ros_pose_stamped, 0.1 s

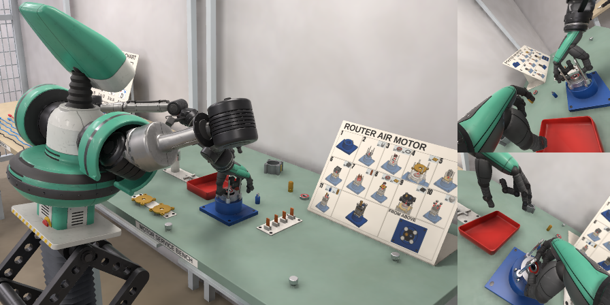R 430 -159 68, 2 21 -98, 100 7 4, 16, tips 17 26 107, 17 68 108, 7 46 63, -13 107 122, -28 103 103. L 521 -17 121, 15 -30 -94, -40 85 -34, 52, tips 12 -1 124, 21 -93 125, 6 -44 66, -12 -107 121, -28 -104 102. Base. Camera -525 -1233 722, 62 70 -34, 75 -66 1
right_pose: {position: {x: 0.4299, y: -0.1589, z: 0.0685}, orientation: {x: -0.678, y: -0.727, z: -0.084, w: 0.064}}
right_gripper: {position: 0.0156}
right_thumb: {thumb_x: 0.0168, thumb_y: 0.0262, thumb_z: 0.1067}
right_index: {index_x: 0.0171, index_y: 0.0681, index_z: 0.1077}
right_middle: {middle_x: 0.0066, middle_y: 0.0456, middle_z: 0.0628}
right_ring: {ring_x: -0.0129, ring_y: 0.1074, ring_z: 0.1219}
right_little: {little_x: -0.0277, little_y: 0.1030, little_z: 0.1030}
left_pose: {position: {x: 0.5211, y: -0.0167, z: 0.1213}, orientation: {x: -0.214, y: 0.962, z: -0.166, w: 0.043}}
left_gripper: {position: 0.0524}
left_thumb: {thumb_x: 0.0120, thumb_y: -0.0010, thumb_z: 0.1241}
left_index: {index_x: 0.0208, index_y: -0.0930, index_z: 0.1251}
left_middle: {middle_x: 0.0063, middle_y: -0.0438, middle_z: 0.0661}
left_ring: {ring_x: -0.0123, ring_y: -0.1068, ring_z: 0.1214}
left_little: {little_x: -0.0279, little_y: -0.1045, little_z: 0.1020}
base: {forward: 0.0000, left: 0.0000, turn_left: 0.000}

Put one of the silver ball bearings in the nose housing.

right_pose: {position: {x: 0.4268, y: -0.1614, z: 0.0661}, orientation: {x: -0.680, y: -0.725, z: -0.086, w: 0.068}}
right_gripper: {position: 0.0002}
right_thumb: {thumb_x: 0.0179, thumb_y: 0.0330, thumb_z: 0.1045}
right_index: {index_x: 0.0178, index_y: 0.0626, index_z: 0.1056}
right_middle: {middle_x: 0.0067, middle_y: 0.0455, middle_z: 0.0625}
right_ring: {ring_x: -0.0130, ring_y: 0.1073, ring_z: 0.1220}
right_little: {little_x: -0.0280, little_y: 0.1046, little_z: 0.1026}
left_pose: {position: {x: 0.5208, y: -0.0173, z: 0.1215}, orientation: {x: -0.214, y: 0.962, z: -0.166, w: 0.044}}
left_gripper: {position: 0.0518}
left_thumb: {thumb_x: 0.0116, thumb_y: -0.0019, thumb_z: 0.1233}
left_index: {index_x: 0.0209, index_y: -0.0930, index_z: 0.1249}
left_middle: {middle_x: 0.0063, middle_y: -0.0438, middle_z: 0.0666}
left_little: {little_x: -0.0278, little_y: -0.1048, little_z: 0.1025}
